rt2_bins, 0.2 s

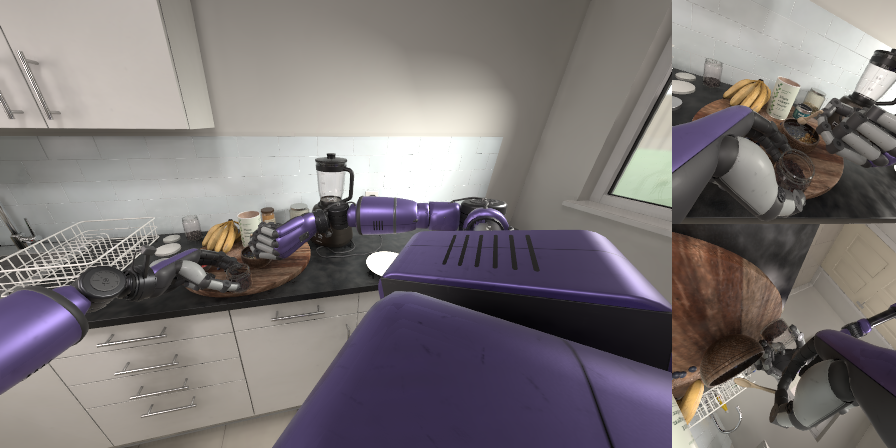R 779 -528 183, 95 31 6, -26 88 -40, 0, tips 32 71 195, 34 93 198, 12 79 110, -17 75 98, -39 74 89. L 762 -417 70, -48 -68 -56, -82 58 0, 74, tips 27 -30 218, 42 -131 219, 12 -129 219, -17 -75 98, -39 -74 89. Camera 111 -78 568, 50 -76 -41, -83 -55 1

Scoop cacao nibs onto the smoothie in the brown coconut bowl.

0 125 118 122 133 135 116 255 124 128 128 128 128 128 128 128 128 128 128 128 128 128 128 128 128 128 128 128 128 165 128 128 128 128 128 128 128 128 128 128 128 128 128 128 128
